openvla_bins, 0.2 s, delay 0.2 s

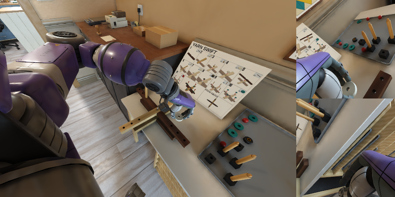R 79 390 305, -52 -51 68, 69 23 69, 5, tips 15 37 124, 21 56 125, 4 56 125, -13 57 121. L 131 72 436, -1 68 73, -99 11 -11, 28, tips 14 -24 124, 24 -67 126, 7 -67 126, -10 -41 62. Base. Head 45 47. Camera 505, 0 -68 -73

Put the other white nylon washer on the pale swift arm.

128 128 128 128 128 128 12 128 128 128 128 128 128 128 128 128 128 128 128 107 116 148 128 135 136 36 128 128 128 128 128 128 128 128 128 128 128 128 128 128 128 128 128
